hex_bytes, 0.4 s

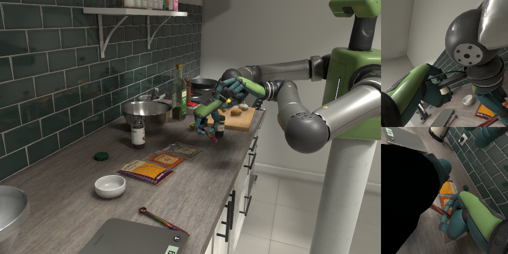R 65 400 1012, 2 100 0, -93 2 -38, 2, tips 18 34 106, 18 57 108, 6 45 65, -10 42 58, -22 41 53. L 106 253 945, -79 59 -19, 57 81 14, 27, tips 15 -26 124, 24 -67 125, 6 -69 125, -10 -40 65, -21 -39 59. Camera 515, 1 34 94, 100 -2 0

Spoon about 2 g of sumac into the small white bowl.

6EB7777018247FB81FFFB8008008008008008008008008008008008008008008009288097738BA8267F4B598018188008007F28027FF80E804801802810800800800
